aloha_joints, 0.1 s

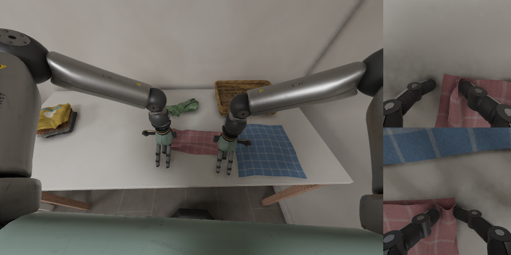R joints 106 27 -126 117 -58 -1 -1, 443 -133 19, 2 1 -100, -100 6 -2, 16, tips 0 -19 145, 23 103 129, 0 15 146, -23 98 134. L joints 107 26 -128 114 -57 1 -10, 462 137 19, 2 1 -100, 100 -7 2, 30, tips 0 25 145, 23 -102 129, 0 -22 147, -23 -102 129. Torso joints 692. Base. Camera 130 3 612, 61 3 -79, 4 -100 0
[1.866, 0.446, -2.228, 1.983, -0.993, 0.020, -0.180, 0.24, 0.000, 0.025, 0.145, 0.023, -0.102, 0.129, 0.000, -0.022, 0.147, -0.023, -0.102, 0.129, 1.843, 0.477, -2.191, 2.044, -1.015, -0.020, -0.018, 0.13, 0.000, -0.019, 0.145, 0.023, 0.103, 0.129, 0.000, 0.015, 0.146, -0.023, 0.098, 0.134, 0.692, 0.000, 0.000, 0.000]

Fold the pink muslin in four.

[1.865, 0.446, -2.228, 1.985, -0.994, 0.018, -0.178, 0.34, 0.000, 0.034, 0.145, 0.023, -0.103, 0.129, 0.000, -0.027, 0.147, -0.023, -0.103, 0.129, 1.844, 0.477, -2.191, 2.048, -1.016, -0.021, -0.015, 0.24, 0.000, -0.028, 0.145, 0.023, 0.103, 0.129, 0.000, 0.023, 0.146, -0.023, 0.103, 0.129, 0.692, 0.000, 0.000, 0.000]
